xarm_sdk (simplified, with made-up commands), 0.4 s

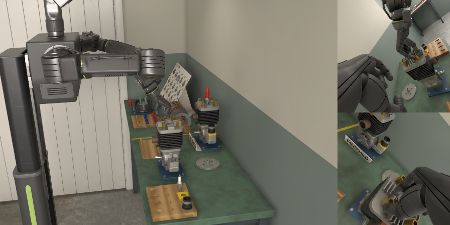R 453 34 235, -14 1 -99, 99 4 -14, 2, tips 14 29 105, 13 49 106, 6 38 53, -8 35 47, -18 34 43. L 447 228 313, 12 -29 -95, -35 88 -31, 18, tips 14 -18 90, 14 -60 91, 5 -36 62, -8 -34 55, -18 -32 50. Base. Camera 230 -1392 776, 17 93 -34, 98 -18 -2
right.set_servo_cartesian([452.8, 34.0, 234.5, -171.9, -0.7, 92.4])
right.set_gripper_position(22)
right.move_thumb(14.4, 28.8, 104.5)
right.move_index(13.1, 49.1, 105.7)
right.move_middle(5.7, 38.0, 52.6)
right.move_ring(-8.2, 34.7, 47.4)
right.move_little(-18.2, 34.0, 43.2)
left.set_servo_cartesian([447.2, 228.0, 313.1, -162.0, 0.2, -158.2])
left.set_gripper_position(189)
left.move_thumb(13.8, -17.9, 90.3)
left.move_index(14.0, -60.4, 91.5)
left.move_middle(5.2, -36.5, 62.1)
left.move_ring(-8.4, -34.1, 55.3)
left.move_little(-18.2, -32.5, 49.8)
base.move(0.0, 0.0, 0.0)

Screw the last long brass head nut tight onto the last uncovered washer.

right.set_servo_cartesian([452.3, 33.0, 234.5, -173.1, -0.4, 42.8])
right.set_gripper_position(0)
right.move_thumb(14.2, 35.7, 102.5)
right.move_index(14.2, 41.0, 103.6)
right.move_middle(5.6, 38.0, 52.3)
right.move_ring(-8.2, 34.9, 47.0)
right.move_little(-18.2, 35.0, 43.2)
left.set_servo_cartesian([446.9, 228.5, 313.4, -162.0, 0.2, -158.2])
left.set_gripper_position(194)
left.move_thumb(13.8, -17.8, 90.3)
left.move_index(14.1, -60.1, 91.4)
left.move_middle(5.2, -36.5, 61.7)
left.move_ring(-8.4, -34.2, 55.3)
left.move_little(-17.4, -32.7, 50.1)
